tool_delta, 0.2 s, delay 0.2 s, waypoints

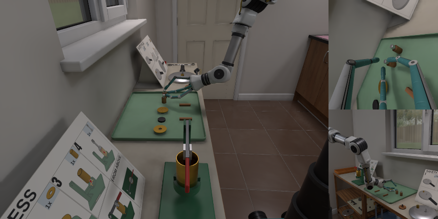R 3 452 985, -86 41 29, 39 91 -13, 27, tips 0 -20 200, 18 10 200, -17 10 200. Base. Camera 525, -2 50 87, 100 4 0

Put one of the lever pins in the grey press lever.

R499502509500500500501t500500500i500500500m500500500 B500500500
